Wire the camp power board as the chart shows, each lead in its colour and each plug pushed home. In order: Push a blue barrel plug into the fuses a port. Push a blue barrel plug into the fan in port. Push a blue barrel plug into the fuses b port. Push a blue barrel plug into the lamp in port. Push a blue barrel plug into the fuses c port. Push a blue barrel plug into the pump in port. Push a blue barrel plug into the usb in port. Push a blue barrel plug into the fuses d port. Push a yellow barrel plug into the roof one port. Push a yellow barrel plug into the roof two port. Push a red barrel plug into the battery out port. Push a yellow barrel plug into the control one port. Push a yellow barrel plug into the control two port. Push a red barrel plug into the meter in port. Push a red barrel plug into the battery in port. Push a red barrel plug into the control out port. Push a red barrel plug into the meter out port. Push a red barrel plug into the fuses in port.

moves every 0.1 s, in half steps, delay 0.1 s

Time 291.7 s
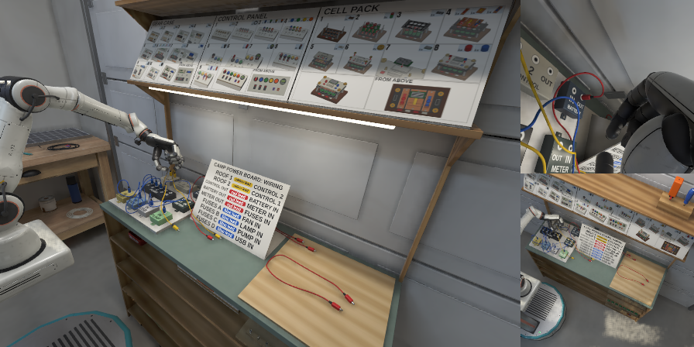C524 R399617515532577445586499550009t524545654i525589657m509562605r486557594l470555585e320527439

hold
R508524490502504500500
R517554486504508499500
R522578482506512499500
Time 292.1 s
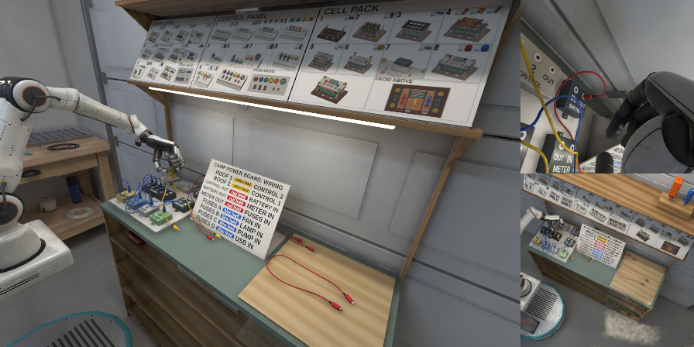C524 R400621514531577445587499549009t524545654i525589657m509562605r486557594l470555585e320527440

R522584482506512499500
R517582486502508500500
R508570492498504500500
R501550496496502501500
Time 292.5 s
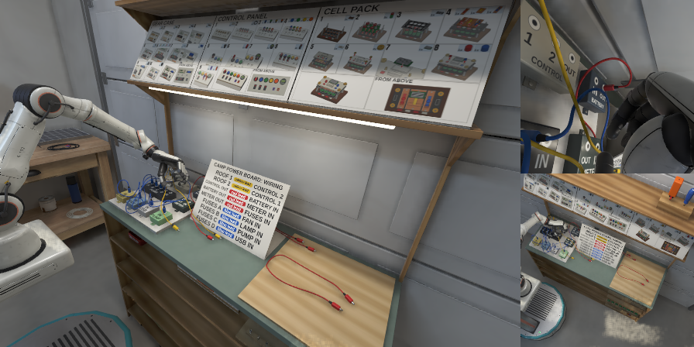C524 R404639512527578444591498542009t524545654i525589657m509562605r486557594l470555585e325532447

R500534498
R500516498500500500500
hold
hold
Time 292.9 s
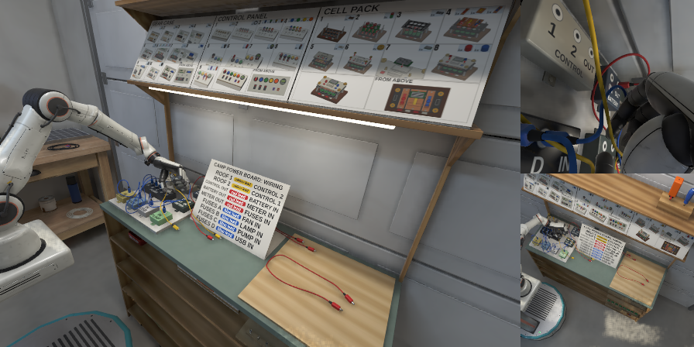C524 R404646511526577442591499541009t524545654i525589657m509562605r486557594l470555585e326536451

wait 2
Rt500504500i500495500
hold
Ri501494499
Rt500503500i501494499
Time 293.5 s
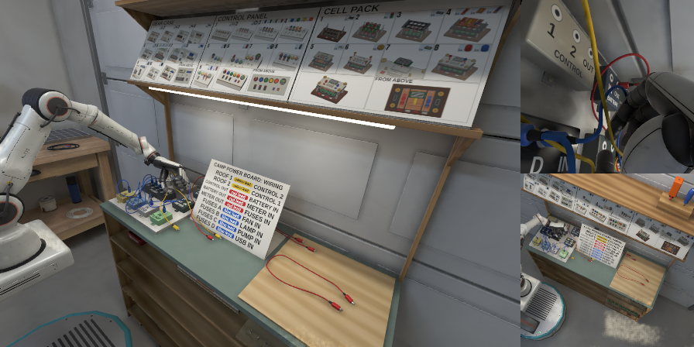C524 R404646512526578443591499541004t524548654i525585657m509562605r486557594l470555585e326535451

Ri501494500
Rt500503500i500495500
Rt500503500i500495500
Rt500504500i500495500
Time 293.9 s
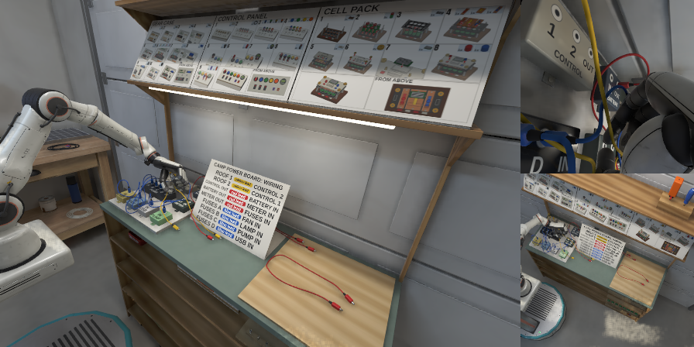C524 R404646512526578443591499541000t524551655i526579657m509562605r486557594l470555585e326535451

Rt500504500i501495500
Rt500504500i501494499
Rt500504500i501494499
Rt500504500i500495499
